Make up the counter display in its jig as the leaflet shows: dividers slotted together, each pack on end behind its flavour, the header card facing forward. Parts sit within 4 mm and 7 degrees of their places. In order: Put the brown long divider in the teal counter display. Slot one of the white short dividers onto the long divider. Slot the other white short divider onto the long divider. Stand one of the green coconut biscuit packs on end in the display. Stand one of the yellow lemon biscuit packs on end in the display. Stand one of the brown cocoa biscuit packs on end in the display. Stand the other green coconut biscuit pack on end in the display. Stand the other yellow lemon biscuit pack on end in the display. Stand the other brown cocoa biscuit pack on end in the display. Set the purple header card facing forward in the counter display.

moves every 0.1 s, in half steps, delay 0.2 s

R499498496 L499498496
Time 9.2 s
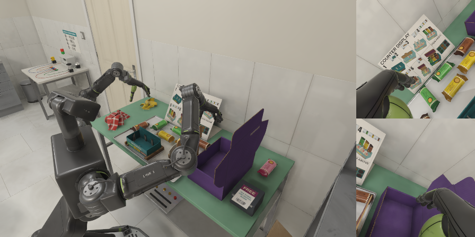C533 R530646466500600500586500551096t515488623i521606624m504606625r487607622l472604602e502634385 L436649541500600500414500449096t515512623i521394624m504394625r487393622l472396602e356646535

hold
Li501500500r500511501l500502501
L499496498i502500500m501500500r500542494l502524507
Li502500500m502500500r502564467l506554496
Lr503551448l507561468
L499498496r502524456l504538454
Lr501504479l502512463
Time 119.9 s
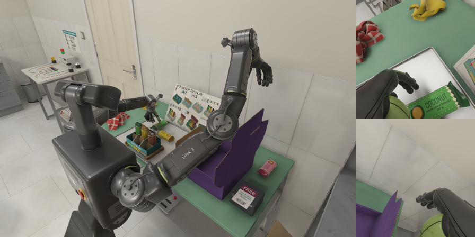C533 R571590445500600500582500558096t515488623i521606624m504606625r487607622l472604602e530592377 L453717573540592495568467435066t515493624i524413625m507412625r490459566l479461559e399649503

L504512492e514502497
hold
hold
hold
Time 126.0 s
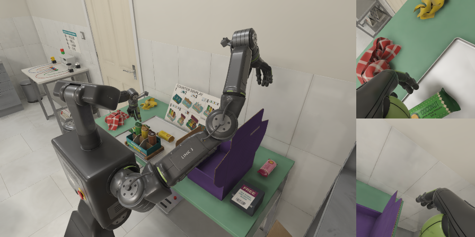C533 R571590446501600500582500558096t515488623i521606624m504606625r487607622l472604602e530592378 L424706569516594469549465420066t515494624i524413625m506413625r490459566l478461559e380641505

L513514500
L502510495
L499506496
hold
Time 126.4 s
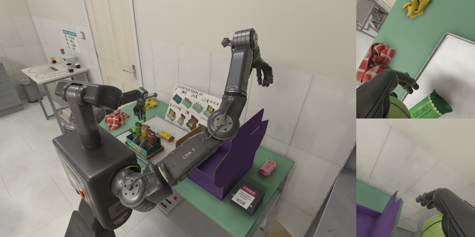C533 R571590445500600500582500558096t515488623i521606624m504606625r487607622l472604602e530592377 L428709570506593464549465420066t515494624i524413625m506413625r490459566l478461559e393642505

hold
L501496496
hold
hold
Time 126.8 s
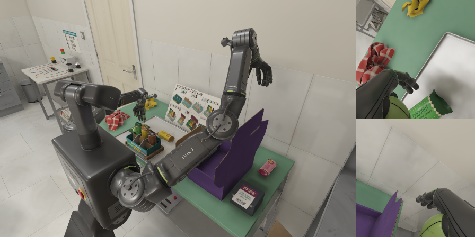C533 R571590446500600500582500558096t515488623i521606624m504606625r487607622l472604602e530592377 L428709571506593464549466420066t515494624i524413625m506413625r490459566l478461559e394643505

hold
hold
Le510518499
Le511528496
Le511528496
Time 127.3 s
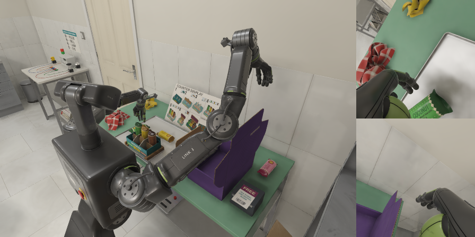C533 R571590445500600500582500558096t515488623i521606624m504606625r487607622l472604602e530592377 L428709571506593464549466420066t515494624i524413625m506413625r490459566l478461559e393644504

hold
L499498496e514522497
Le515524495
Le515522495
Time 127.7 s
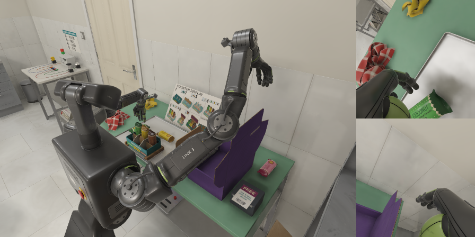C533 R571590445500600500582500558096t515488623i521606624m504606625r487607622l472604602e530592377 L428709571506593464549466420066t515494624i524413625m506413625r490459566l478461559e394649504

Le518520496
hold
Le517516494
hold
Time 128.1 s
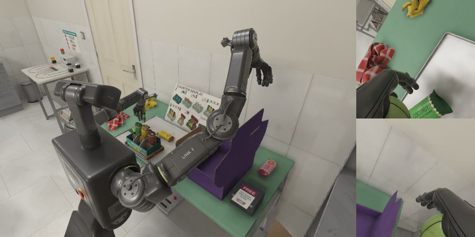C533 R571590445500600500582500558096t515488623i521606624m504606625r487607622l472604602e530592377 L428709571506593464549466420066t515494624i524413625m506413625r490459566l478461559e396653502

hold
hold
hold
L499504498501502502500
L501514496
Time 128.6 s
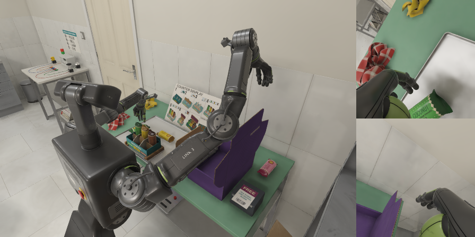C533 R571590445500600500582500558096t515488623i521606624m504606625r487607622l472604602e530592377 L428709571506593464549466420066t515494624i524413625m506413625r490459566l478461559e397655502

L504528492501502502500
L505538490503502501500
L506540487
L504534486
